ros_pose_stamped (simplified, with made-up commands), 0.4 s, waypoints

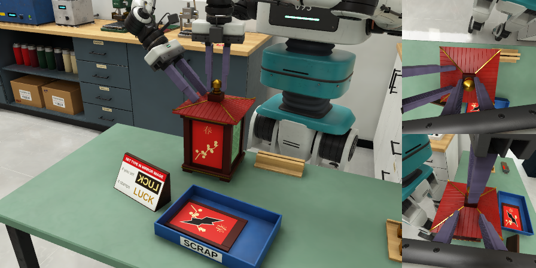R 409 -173 221, -14 69 -71, 98 20 0, 51. L 397 -120 254, 0 0 -100, -40 92 0, 28. Base. Camera 1132 348 555, -72 -51 -46, -58 81 1
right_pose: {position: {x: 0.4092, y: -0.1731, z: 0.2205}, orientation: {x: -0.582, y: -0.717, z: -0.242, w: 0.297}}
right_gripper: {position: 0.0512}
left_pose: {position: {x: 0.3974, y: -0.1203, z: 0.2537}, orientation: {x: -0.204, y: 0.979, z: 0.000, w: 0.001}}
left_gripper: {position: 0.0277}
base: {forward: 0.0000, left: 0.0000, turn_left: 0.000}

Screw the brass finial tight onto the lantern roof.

right_pose: {position: {x: 0.4090, y: -0.1729, z: 0.2167}, orientation: {x: -0.582, y: -0.718, z: -0.241, w: 0.295}}
left_pose: {position: {x: 0.3984, y: -0.1201, z: 0.2538}, orientation: {x: 0.219, y: 0.976, z: 0.002, w: -0.001}}
left_gripper: {position: 0.0000}
base: {forward: -0.0002, left: 0.0000, turn_left: 0.000}
